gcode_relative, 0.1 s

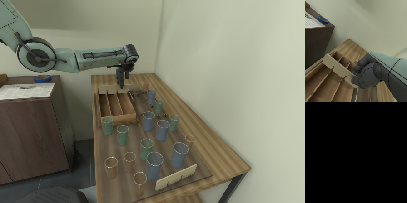R 585 -223 944, 6 4 -100, 80 59 8, 0, tips 19 47 148, 30 66 150, 8 64 150, -14 51 67. Base. Camera -159 -619 1331, 84 21 -50, 30 -95 10

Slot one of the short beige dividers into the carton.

G91 G1 X-0.1 Y-0.1 Z-1.2 A0.0 B0.0 C0.0 S0.1
